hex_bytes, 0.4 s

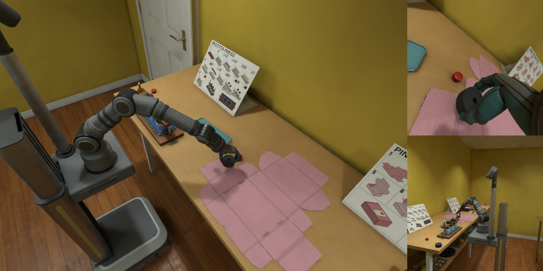R 108 834 682, 0 100 0, 99 0 11, 46, tips 13 11 105, 20 69 105, 5 69 105. Base. Camera 1780, 0 71 71, 100 0 0

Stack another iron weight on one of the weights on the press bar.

B2258D5BE7F47FC5639D480480E7F3800800800800800800800800800
